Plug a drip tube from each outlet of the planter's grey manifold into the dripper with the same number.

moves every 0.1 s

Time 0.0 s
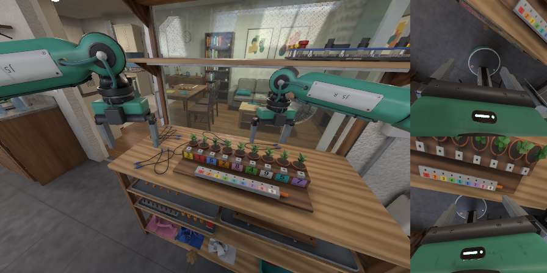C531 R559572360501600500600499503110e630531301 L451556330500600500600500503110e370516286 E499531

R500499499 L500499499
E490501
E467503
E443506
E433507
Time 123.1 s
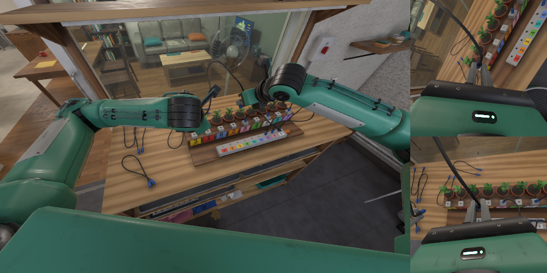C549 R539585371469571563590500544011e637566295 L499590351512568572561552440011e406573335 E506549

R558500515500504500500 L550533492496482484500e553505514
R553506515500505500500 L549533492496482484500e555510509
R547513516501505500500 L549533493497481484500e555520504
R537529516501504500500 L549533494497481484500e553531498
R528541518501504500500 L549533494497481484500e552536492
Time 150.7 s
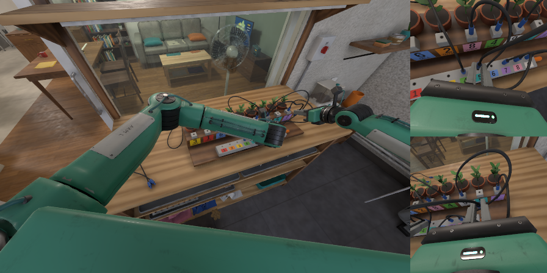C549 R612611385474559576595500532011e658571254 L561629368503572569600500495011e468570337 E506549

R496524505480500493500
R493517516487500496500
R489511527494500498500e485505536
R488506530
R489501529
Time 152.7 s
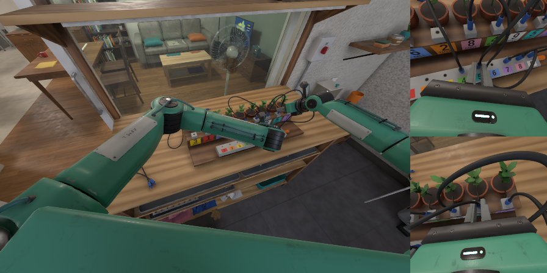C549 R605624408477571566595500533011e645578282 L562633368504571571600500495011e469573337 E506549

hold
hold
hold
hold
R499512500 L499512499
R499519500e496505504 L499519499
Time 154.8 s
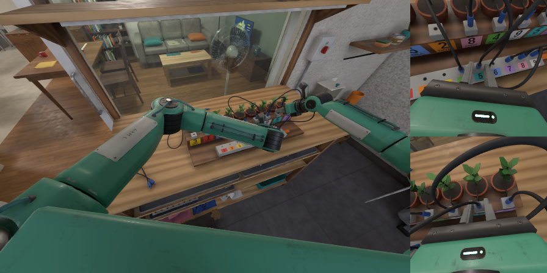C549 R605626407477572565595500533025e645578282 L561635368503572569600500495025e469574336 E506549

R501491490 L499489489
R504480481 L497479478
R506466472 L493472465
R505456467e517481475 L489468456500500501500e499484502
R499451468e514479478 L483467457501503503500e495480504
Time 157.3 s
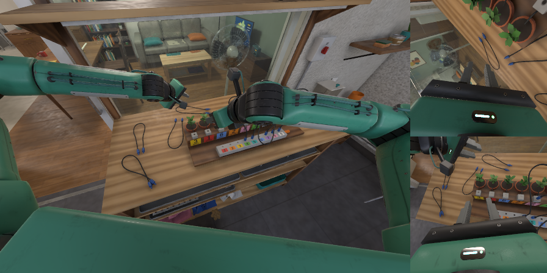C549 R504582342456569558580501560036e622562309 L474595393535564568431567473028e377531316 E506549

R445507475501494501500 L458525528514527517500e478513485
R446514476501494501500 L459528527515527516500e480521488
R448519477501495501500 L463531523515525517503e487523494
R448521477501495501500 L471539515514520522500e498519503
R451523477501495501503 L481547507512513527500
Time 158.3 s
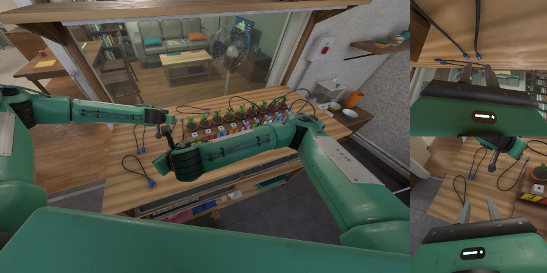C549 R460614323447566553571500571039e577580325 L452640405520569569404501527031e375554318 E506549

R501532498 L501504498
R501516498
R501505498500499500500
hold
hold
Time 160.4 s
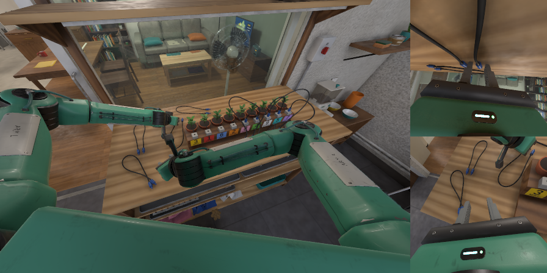C549 R460621323446566552570500572039e578586323 L454647413519569570403500526028e383560324 E506549

L501500498500500500472
hold
hold
hold
hold
hold
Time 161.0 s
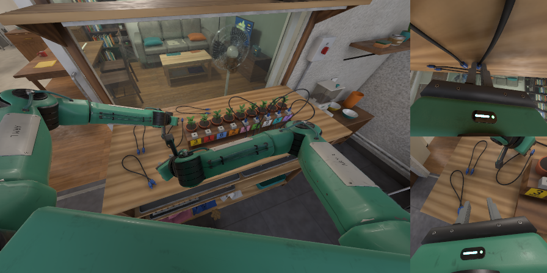C549 R460621323446566552570500572039e578586323 L454648412519569570403500526011e382560324 E506549

L500485497500499499500
L499470494500499498500
L497456487500499493500
L495448479500500487500
L492445473501502481500
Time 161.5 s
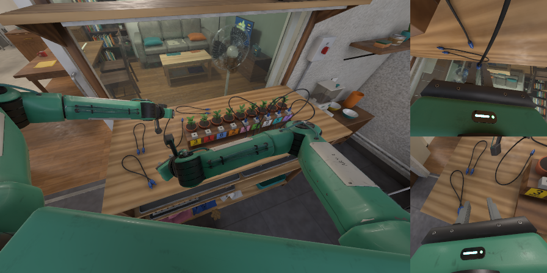C549 R460621323446566552570500572039e578586323 L452627406528565570404514525011e373552316 E506549

L491446469501504478500
R501499499 L491445468501503478500
L492445468501499480500
L492446468500490487500
L491446468498481493500
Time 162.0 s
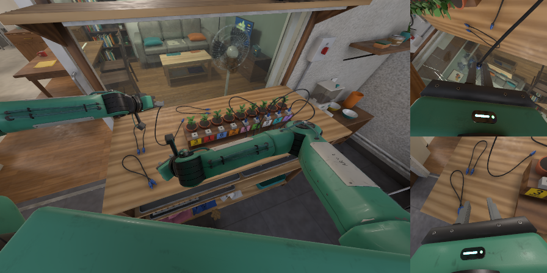C549 R461621323446566552570500572039e579586323 L446598388542552575412544519011e354549292 E506549

L490447467498477495500e489494479
L489448465498476494500e494489484
L488449464495479494500e493489484
L488451464491484494500e494490485
L488454464489486494500e496487487
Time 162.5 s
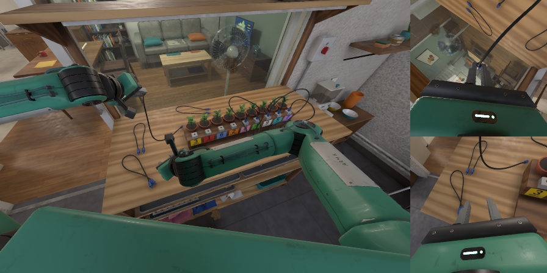C549 R461621323446566552570500572039e579586323 L440570369519556580418554481011e348545281 E506549

L489457466489487495500
L492463472487490497500
L494471478485494498500
L495476483484496499500
L496480485484498500500
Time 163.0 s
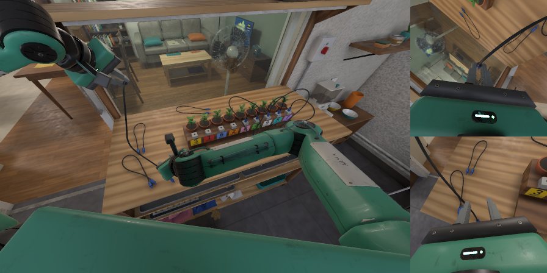C549 R461621323446566552570500572039e579586323 L435554356512575565425550456011e349537279 E506549

L497484487486498500500
L498488490490499500500
L500492494495499500500
hold
L501499499500500501500
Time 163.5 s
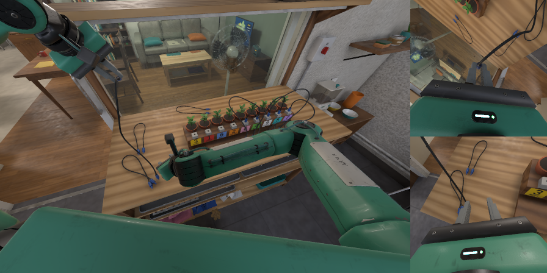C549 R461621323446566552570500572039e579586323 L434550353511583555426544449011e351533281 E506549

hold
hold
hold
hold
hold
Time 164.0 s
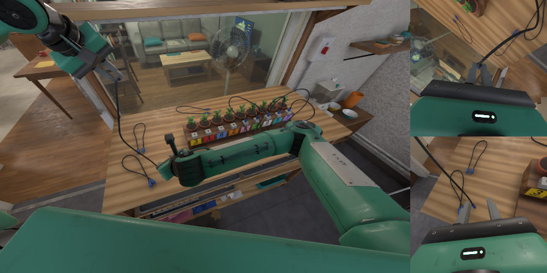C549 R461621323446566552570500572039e579586323 L434550353511583555426543449011e351533281 E506549

hold
R500501498
R497510495497499496500
R492521492493497492500
R487531492490495489500e479499503
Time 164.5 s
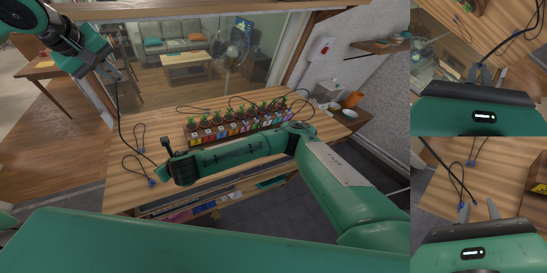C549 R458628321451574545567500574039e575587324 L434550353510583555426543449011e351533281 E506549

R485537493490495489500e476501502
R485535499493497492500e479507499
R487530504496498496500e485510497
R492520505
R496510503
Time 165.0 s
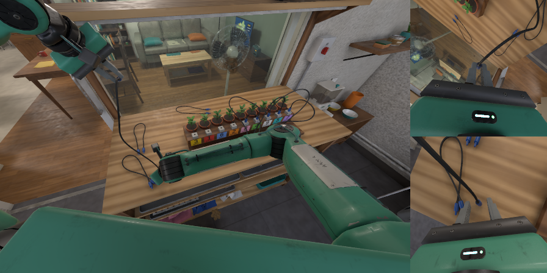C549 R451644322457583536564500577039e566590323 L434550353511583555426543449011e351533281 E506549

R498503501
R500500500
hold
R501499499500500500460
hold
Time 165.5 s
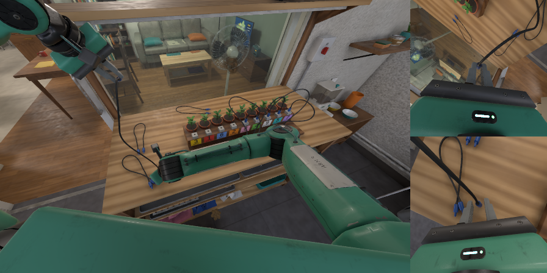C549 R450645322457583536564500577016e565591323 L434550353511583555426543449011e351533281 E506549

hold
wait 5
R501500499
hold
hold
R505489500500501500500 L511503501500494496500
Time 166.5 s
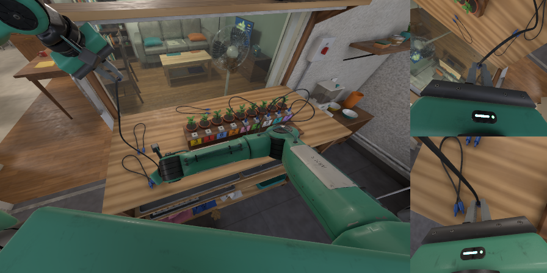C549 R450645322457583536564500577011e565591323 L434550353511583555426543449011e351533281 E506549

R511478501500502500500 L522509505499487492500
R526476505501504500500 L534513507499481489500e518483524
R541481509501507500500e534487502 L542515507499476487500e524479530
R552487512501509500500e544490498 L547515505499474485500e530479535
R557492512502510500500e549493493 L549516503500473484500e534481537
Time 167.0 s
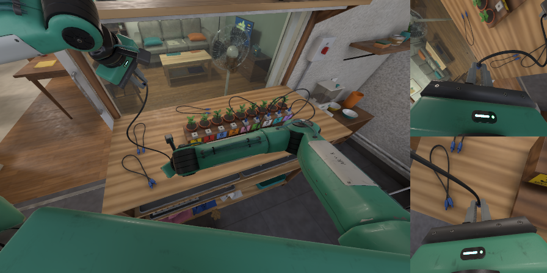C549 R467635326461582541572499570011e580585323 L453557357507582557461555426011e362523295 E506549

R559494513502510500500e552494489 L549515502500472483500e539482538
R559495513502510500500e553494485 L549515501500472482500e543485537
R559494514502511500500e553494482 L550514500500472482500e547487537
R559495513502511500500e552493478 L550514500501473483500e550490535
R559495513502510501500e552492474 L550514501501473483500e553494534
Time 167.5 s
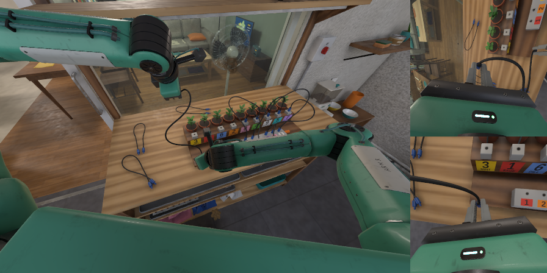C549 R500632335470580551584497554011e609581314 L480566359502580560522559422011e387515315 E506549

R559495513502510501500e551492470 L550514501501472482500e555499532
R559494513502510501500e548491467 L551515501502473481500e557503529
R559494514503510501500e546491464 L550516501503473481500e557506525
R558494514503510501500e543491461 L546518501503474482500e554511522
R558495513503510501500e540490459 L540523503503474482500e549517520
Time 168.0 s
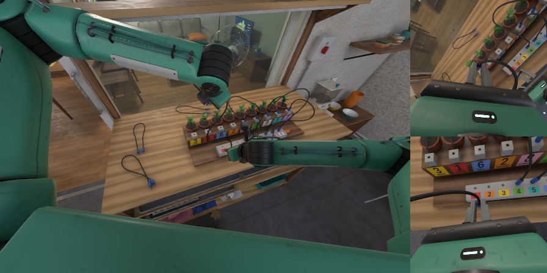C549 R532629343478577560593498537011e635576295 L507576360497577563574544450011e417516331 E506549

R558495514503510501500e536490458 L530532505503474481500e539524518
R557494514503510501500e532490457 L521540506503474480500e530530515
R556494514504510502500e528491457 L515545507504474480500
R554495516504510502500e522491462 L512548508504475481500
R544498523503508501500 L509546513504479484500
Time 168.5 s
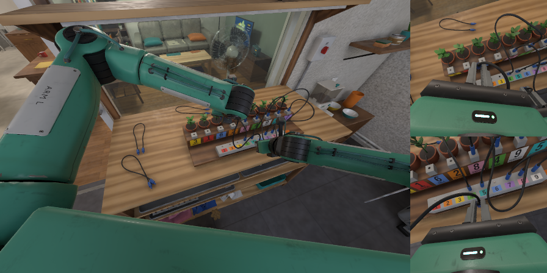C549 R564627351488573568598499519011e652571271 L520599365493575566599513496011e434533339 E506549

R531501531502506501500 L504542520503484488500
R514505537 L500534524502491492500
R500506539501501500500 L497526523501496496500
R495504529e488503522 L496518516
R496502516e492501514 L498510508
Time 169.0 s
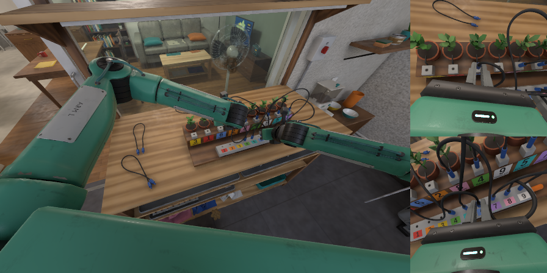C549 R572630370491571569599500513011e650571275 L521617376491574567599500513011e437547341 E506549

R498500506e496500507 L499503502
hold
hold
R499499500
hold
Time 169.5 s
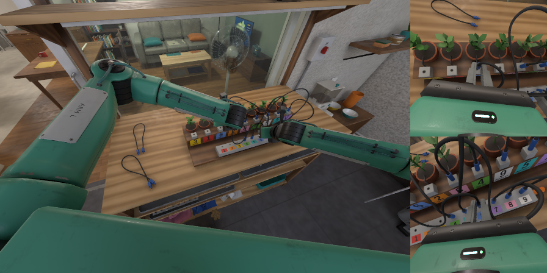C549 R572630372491571570599500513011e649572277 L520618377491574567599500513011e437548342 E506549

hold
R498498499 L498499499
R497498499 L497499499
hold
R498499500
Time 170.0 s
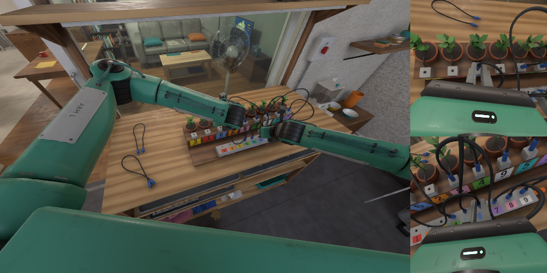C549 R572630372491571570599500513011e649572278 L520618377491574567599500513011e436548342 E506549

hold
hold
hold
R499504499 L499503499
R499508498 L500507498
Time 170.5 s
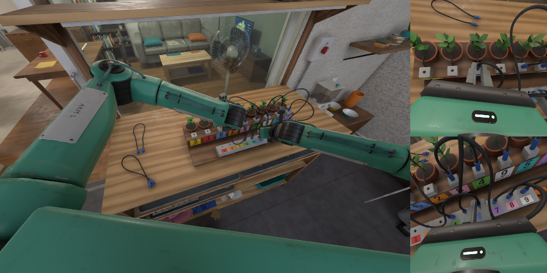C549 R572632372491571570599500513011e649572278 L520619377491574567599500513011e436549342 E506549

R499509499 L500508498
R499507499 L499507499e504502500
R499506499 L498507499e503501500
R499506499 L499506499e502504500
R499506499 Le501506501
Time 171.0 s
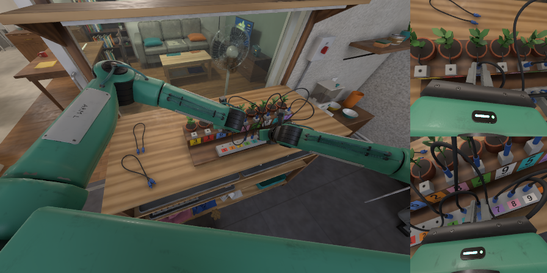C549 R572634373491570571599500513011e649574278 L520621378491573568599500513011e438549343 E506549

hold
hold
hold
hold
R499511499 L499512499
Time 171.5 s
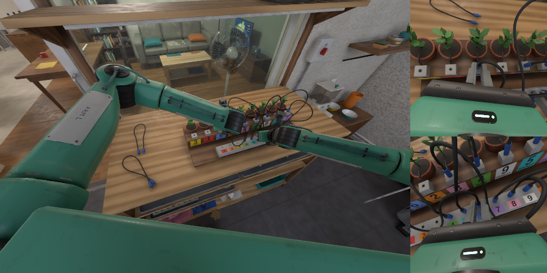C549 R572636373491570571599500513011e648575279 L520624378491573568599500513011e438552343 E506549

R499517499 L499518499
R499521499 L499521499
R499524500 L499525499
L498523500
L498519500
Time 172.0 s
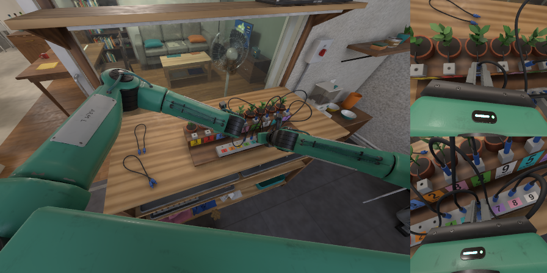C549 R572638375491568573599499513011e648578280 L521626379491570571599499513011e439555345 E506549

R500514500 L498513500
R500507500 L498506500
R499502500 L498501500e496497500
R499498500 L498497500e497495500
R499497500 L497496500e498497500
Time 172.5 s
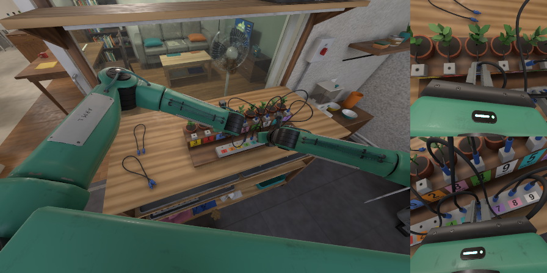C549 R571638372491571570599500513011e648576278 L520626377491574567599500513011e438554342 E506549

Le499498500
hold
hold
L498498500501500500514
R499497499500500500514 L498499500
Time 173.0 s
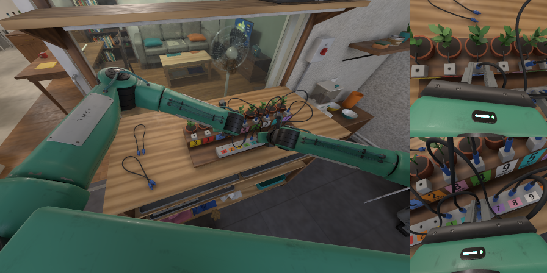C549 R571639372491571570599500513011e648576278 L520626377492574567599500513025e437554342 E506549

R499498499
R499500499 L499499497
L500490490
R500499498 L501480481
R501490490 L501471470e504481498
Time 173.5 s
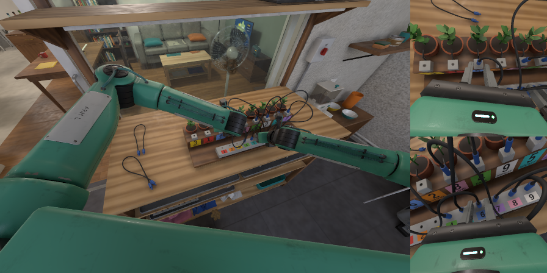C549 R572638371490571570599500513025e648576277 L521620371492574567599500513025e437551342 E506549

R501481480 L500465460
R499474467e510488484 L496466452501499500500
R495472458e510486482 L491472448501499499500
R485479456499499499500e507492488 L487477445502499498500
R474488459498496499503e501498499 L484481446502498498500e505485498
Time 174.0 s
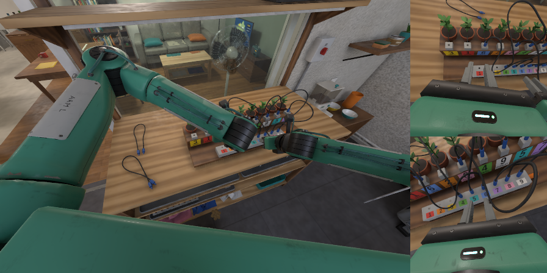C549 R568625352490572569599500515025e653570269 L517604344493572569599497514025e438541341 E506549

R461497466497494500500e493504514 L477485459499498496500e492486497
R451504471497492500500e485510528 L468489473495498494500e467494498
R445507475497491499500e478513536 L456493492489498492500e434503495
R443507476497490499500e474514538 L447496507485498489500e410510485
R443507475497490500500e470515538 L442498515483499488500e397515473
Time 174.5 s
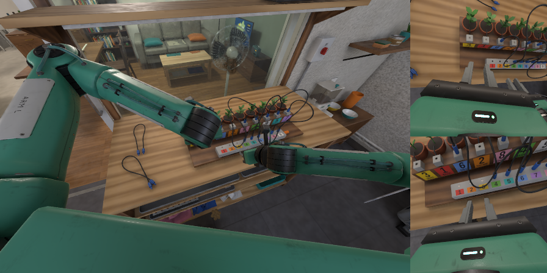C549 R541627337480575563595500531028e644575283 L496600337503583555597485518025e413538337 E506549

R444507475497491501504e466517538 L442498517482499488503e399518461
R446507476499491501500e463519536 L444497517483499488500e409519451
R446508476500491501500e459521535 L444497517484499488500e421519445
R446507476501491501500e455522532 L444497518484500488500e434518443
R446507476502491502500e453523528 L444497518484500488500e447516447
